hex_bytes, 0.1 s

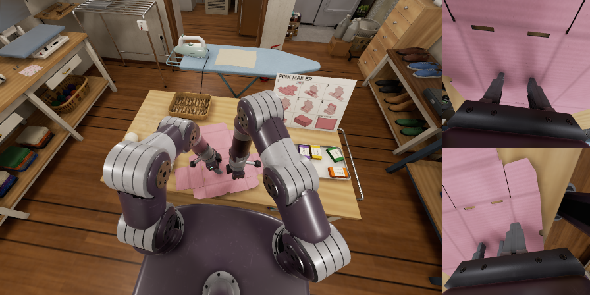R 68 790 341, 0 100 0, 19 0 -98, 0. L -12 830 411, 34 94 4, -12 0 99, 50. Base. Camera 849, 0 84 54, 100 0 0

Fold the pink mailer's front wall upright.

800817810800800800FED80080080080080080077D800800800
